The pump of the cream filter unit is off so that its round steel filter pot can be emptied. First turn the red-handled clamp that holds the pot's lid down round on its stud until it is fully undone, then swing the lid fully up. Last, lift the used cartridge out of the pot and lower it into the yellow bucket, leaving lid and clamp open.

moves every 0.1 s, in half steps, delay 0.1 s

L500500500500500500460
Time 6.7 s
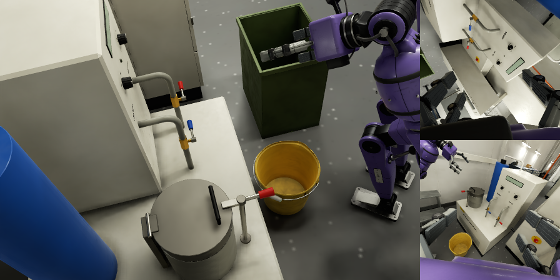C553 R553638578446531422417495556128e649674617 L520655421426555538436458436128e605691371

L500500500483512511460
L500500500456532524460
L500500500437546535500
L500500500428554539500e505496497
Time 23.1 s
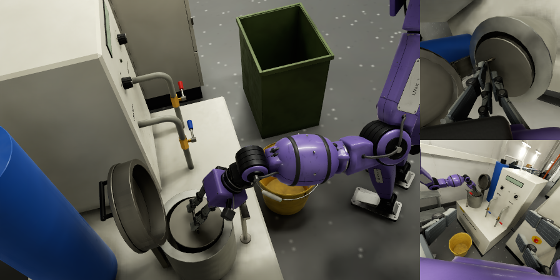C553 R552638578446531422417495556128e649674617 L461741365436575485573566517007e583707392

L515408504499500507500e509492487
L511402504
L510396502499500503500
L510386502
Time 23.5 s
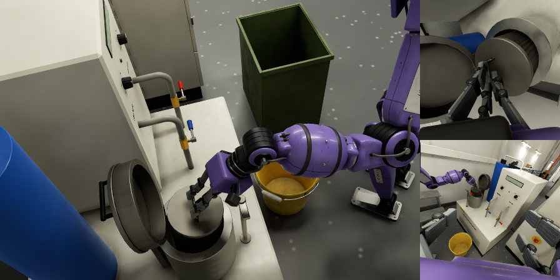C553 R552638578446531422417495556128e649674617 L464724366433572485571569517007e585705388

L508386503e480466476
L508388503
L508390503
L512386503
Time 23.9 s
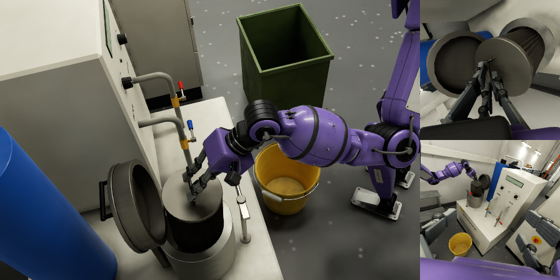C553 R552638578446531422417495556128e649674617 L465701366432572485570569517007e581697382

L514382502499500498500e468450480
L515382504
L514388511499500498500
L521406534499496498500
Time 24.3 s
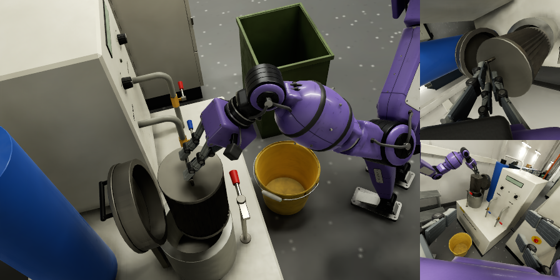C553 R552638578446531422417495556128e650674617 L467677367434573485571568517007e574686377

L529428564500490500500
L531456587500486500500e484482499
L533476600500486500500e497468484
L536488602502486499500e507442468
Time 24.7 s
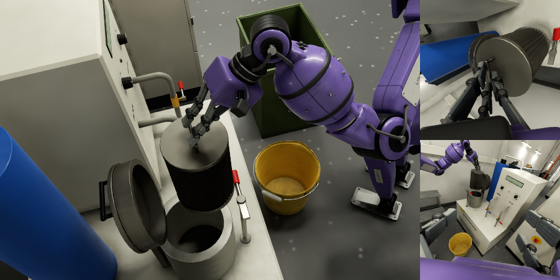C553 R552638578446531422417495556128e650674617 L472663379435574480571567521007e568678376

L538494602502486499500e503420465
L538500602500486500500e495412471
L538506602499486498500e480410485
L541518598499486498500e468428502
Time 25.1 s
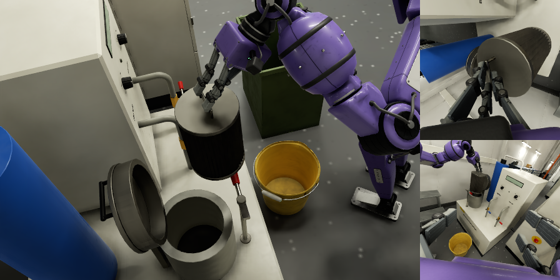C553 R552638578446531422417495556128e649674617 L479663402438574474568567530007e569662369

L543530593500486500500e460452517
L541544585500488500500e460464519
L539556577500488500500
L540566569499488498500
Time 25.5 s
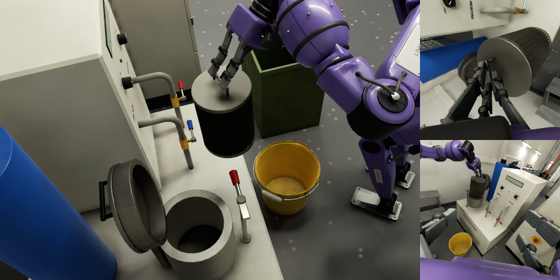C553 R552639578446531422417495556128e649674617 L487670423441574468565567537007e560650372

L538566564499490498500
L534562552500492500500
L530554543500494500500e461456534
L529552537502494499500e462488536
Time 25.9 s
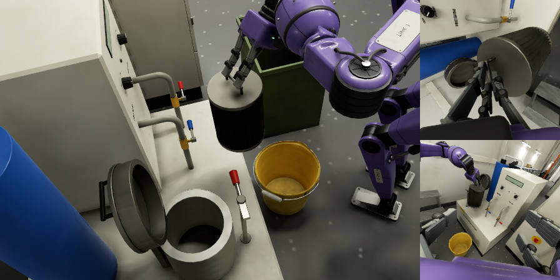C553 R552638578446532422417495556128e649674617 L494686437444574463562567541007e551639379

Re499500498 L532560538502494499500e462550536
L537570544500494500500e464592540
L541576549e471606545
L548576548500498500500e482602544
